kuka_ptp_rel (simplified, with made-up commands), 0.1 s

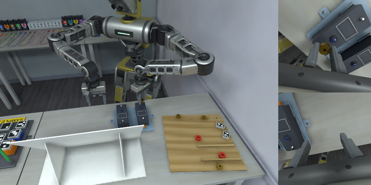R joints 90 13 -98 88 -90 82 -138, 439 0 132, 0 0 -100, 55 -84 0, 68. L joints 81 58 -100 137 73 -82 152, 289 187 101, 1 1 -100, 95 -32 0, 25. Torso joints 434. Base. Camera 975 513 772, -69 -34 -63, -43 90 -2

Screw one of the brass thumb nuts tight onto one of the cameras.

L: PTP_REL {A1 -0.62, A2 -0.46, A3 -0.21, A4 0.05, A5 -0.85, A6 0.29, A7 1.63}
L: GRIP(11.6)
